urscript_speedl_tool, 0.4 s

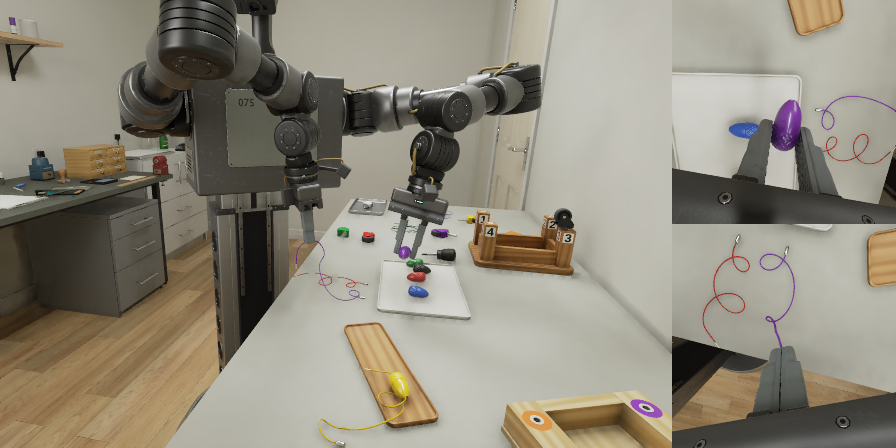R -48 263 816, 11 99 5, 29 2 -96, 0. L 153 283 805, -21 97 -7, -93 -18 33, 23. Base. Camera 406, 1 28 96, 100 -3 0

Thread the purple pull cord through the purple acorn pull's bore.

speedl(in_tool([0.035, 0.073, -0.210, -0.02, 0.52, -1.00]), a=5) # right
rq_move(255) # right
speedl(in_tool([0.177, -0.005, -0.115, -0.67, 0.73, 0.82]), a=5) # left
rq_move(254) # left
set_base([0.000, 0.000, 0.000])
